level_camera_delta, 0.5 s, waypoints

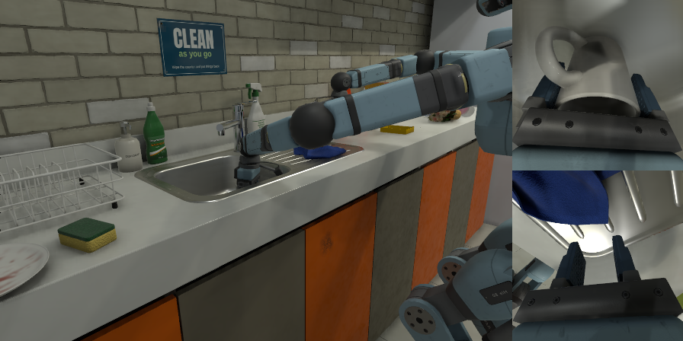R 323 218 1308, 0 100 0, -35 0 94, 39. L -45 400 1070, -8 100 3, -30 0 -95, 79. Camera 1228, -1 28 96, 100 4 0

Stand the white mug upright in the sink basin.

R500500500500500500500 L500507500500500500490
